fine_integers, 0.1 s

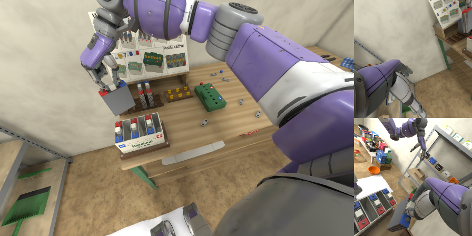R 515 9 1114, 0 0 -100, -21 98 0, 7, tips 17 31 124, 18 60 126, 7 45 62, -10 43 55. L 331 398 1095, 0 0 -100, -100 0 0, 96, tips 15 12 123, 21 -106 124, 4 -106 125, -13 -107 122. Base. Head -27 53. Camera 122 -34 1370, 53 -28 -80, -46 -89 0
51471,932,111437,-3378,31206,18,662,1705,3097,12415,1800,6009,12580,672,4510,6250,-1004,4326,5549,33130,39810,109481,22220,-22202,22,9600,1505,1199,12309,2109,-10566,12424,398,-10619,12530,-1255,-10690,12154,0,0,0,-4795,9315

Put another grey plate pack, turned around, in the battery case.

49117,1420,112592,-8167,30364,6,0,1917,5206,11642,1898,3900,11724,672,4512,6242,-1002,4330,5542,33087,39825,109533,22225,-22210,34,9600,1502,1196,12309,2112,-10563,12424,398,-10617,12530,-1257,-10692,12153,-6,0,0,-4786,9303
